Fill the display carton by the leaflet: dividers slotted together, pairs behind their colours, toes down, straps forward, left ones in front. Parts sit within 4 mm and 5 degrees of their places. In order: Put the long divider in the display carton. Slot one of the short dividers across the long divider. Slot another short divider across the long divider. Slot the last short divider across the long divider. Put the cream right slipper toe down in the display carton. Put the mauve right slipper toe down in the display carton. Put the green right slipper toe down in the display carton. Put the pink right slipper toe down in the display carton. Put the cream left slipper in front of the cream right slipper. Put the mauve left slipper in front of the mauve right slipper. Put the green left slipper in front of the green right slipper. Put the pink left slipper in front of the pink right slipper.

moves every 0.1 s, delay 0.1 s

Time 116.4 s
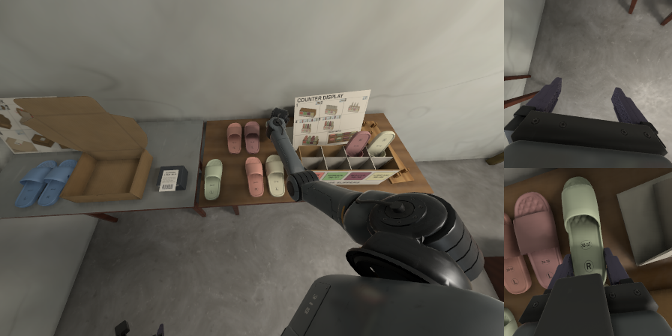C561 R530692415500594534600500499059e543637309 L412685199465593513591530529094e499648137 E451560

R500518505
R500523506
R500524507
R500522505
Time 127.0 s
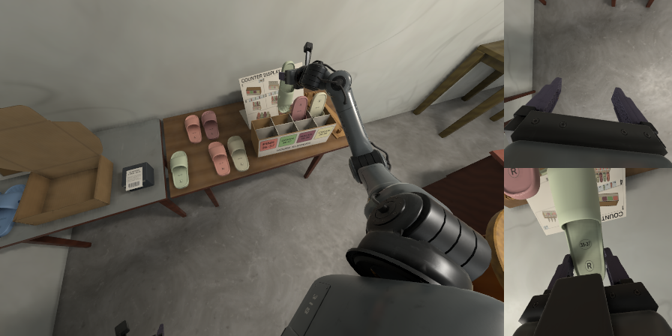C561 R537612431476547585404500473059e593622319 L412685199465593513591530529094e499648137 E451560

R501505499
R503510497
R502512497
R501509499
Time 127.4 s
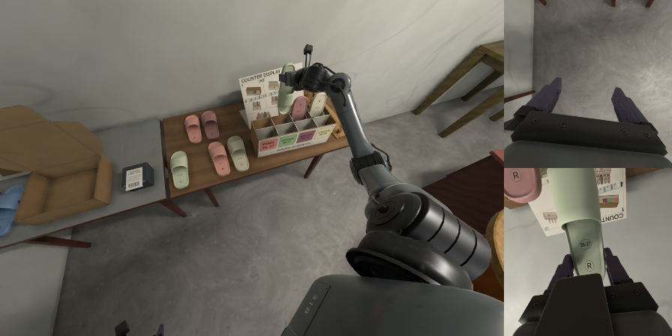C561 R538615431476547585404500473059e595623317 L412685199465593513591530529094e499648137 E451560

R500505501
hold
R500500500
hold
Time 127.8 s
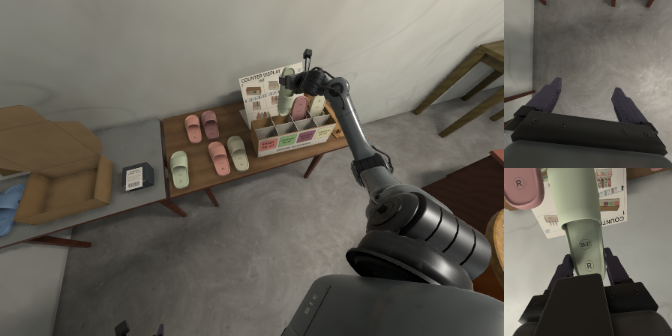C561 R538617431476547585404500473059e596624317 L412685199465593513591530529094e499648137 E451560

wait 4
R499500501
R498500501
hold
hold
hold
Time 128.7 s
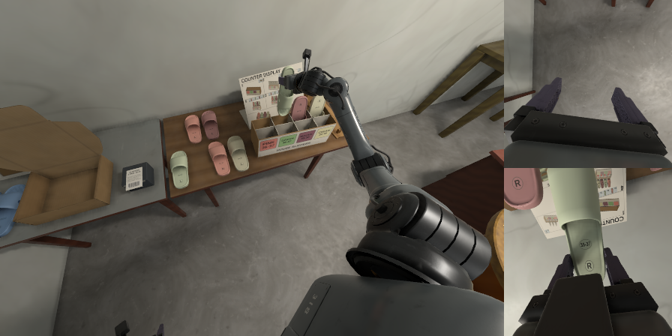C561 R537617431476547585404500473059e595623317 L412685199465593513591530529094e499648137 E451560

R500511500
R500524500
R500535499e506509488
R500539499e505509487
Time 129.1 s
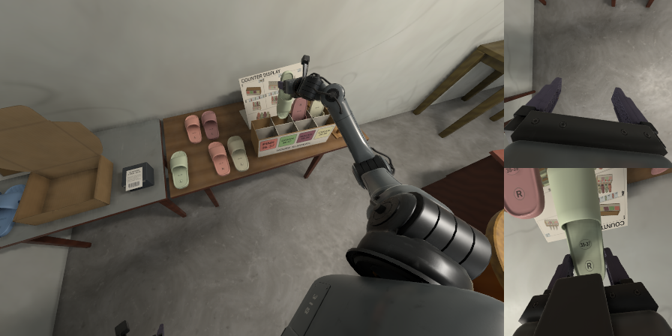C561 R537626431476547585404500473059e597625314 L412685199465593513591530529094e499648137 E451560

R500540500e505508489
R500539500e503507490
R500538500e501507492
R500535500e500505493
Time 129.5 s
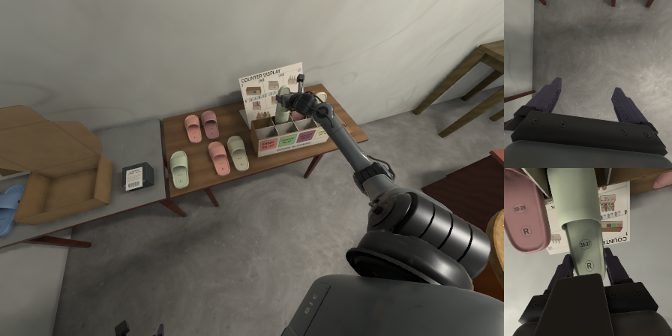C561 R537643431476547585404500473059e599629310 L412685199465593513591530529094e499648137 E451560

R500535500e499506494
R500533500e497506495
R500527499e497505496
R500519499e497503498
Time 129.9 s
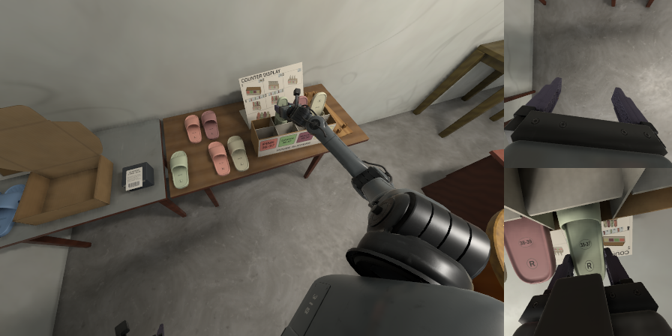C561 R537658431476547585404500473059e598631307 L412685199465593513591530529094e499648137 E451560

R500514500e497503499
R500511500
R500506500
hold
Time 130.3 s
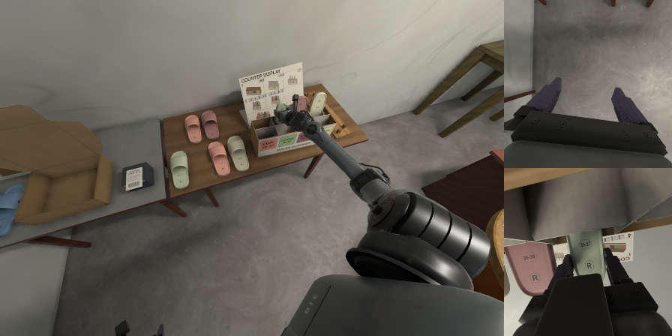C561 R537663431477547585404500473059e597632307 L412685199465593513591530529094e499648137 E451560

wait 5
R500499501
R500499501
hold
R500499501
hold
R500500501500500500525
hold
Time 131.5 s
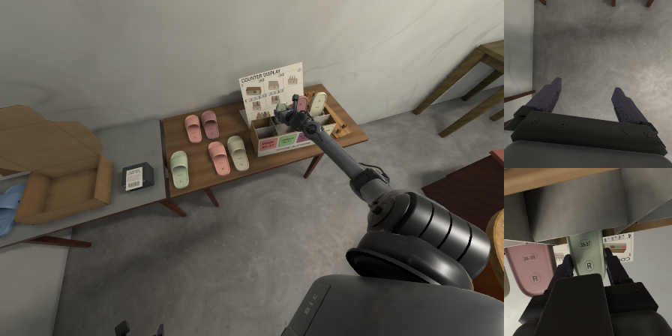C561 R537662431477547585404500473059e597632307 L412685199465593513591530529094e499648137 E451560

hold
R500500500
hold
hold
hold
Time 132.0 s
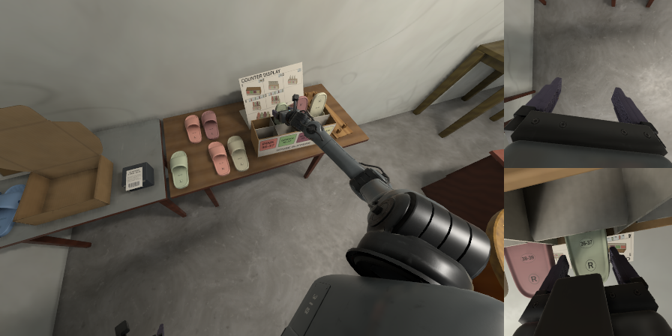C561 R537662431477547585404500473084e597632307 L412685199465593513591530529094e499648137 E451560

hold
R500499498
R503492489
R506485478
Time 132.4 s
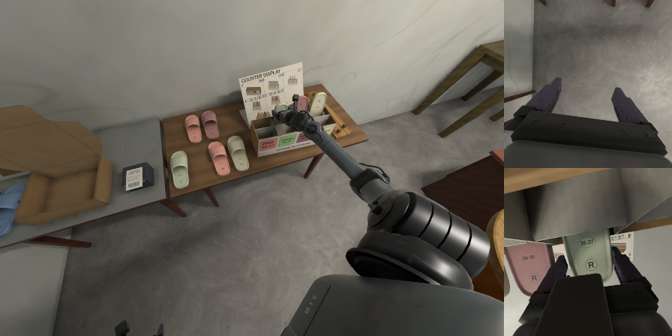C561 R538661429477547585404500473084e599632306 L412685199465593513591530529094e499648137 E451560

R506482470497503504500
R503482467494506510500e506512476
R495486469490510516500
R487492471487514521500
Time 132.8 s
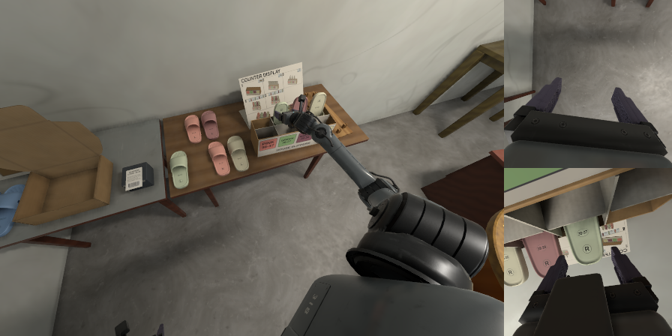C561 R539654416477551583403485483084e601636296 L412685199465593513591530529094e499648137 E451560

R481496475486516522500
R477500477486517522500e459525486
R474502478486518522500e455523486
R472504478486518521500e457518487
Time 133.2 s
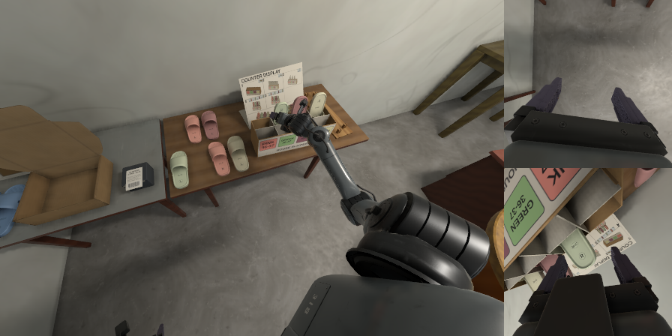C561 R530653405479560577413452514084e585647290 L412685199465593513591530529094e499648137 E451560

R471505480487518520500e462513490
R471506482487519520500e467510492
R471507483487520519500e474506496
R470508483487521519500
